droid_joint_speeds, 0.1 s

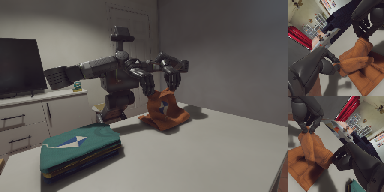R joints 94 43 -74 122 -129 77 -120, 520 -87 163, 20 7 -98, 92 32 21, 0, tips 18 46 122, 22 61 127, 3 57 125, -13 50 122, -28 52 109. L joints 95 40 -75 121 50 -78 64, 522 71 163, 19 -8 -98, -94 28 -21, 0, tips 16 -38 124, 22 -52 126, 9 -53 127, -13 -47 122, -28 -49 109. Torso joints 177. Base. Camera 1021 -463 293, -80 55 -22, 58 81 -7

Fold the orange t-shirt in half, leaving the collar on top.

[-0.18, 0.07, -0.14, 0.25, -0.43, -0.02, 0.16, 1.00, 0.000, 0.000, 0.000, 0.000, 0.000, 0.000, 0.000, 0.000, 0.000, 0.000, 0.000, 0.000, 0.000, 0.000, 0.000, -0.19, 0.07, -0.09, 0.23, -0.34, 0.02, 0.16, 1.00, 0.000, 0.000, 0.000, 0.000, 0.000, 0.000, 0.000, 0.000, 0.000, 0.000, 0.000, 0.000, 0.000, 0.000, 0.000, 0.000, 0.000, 0.000, 0.00]
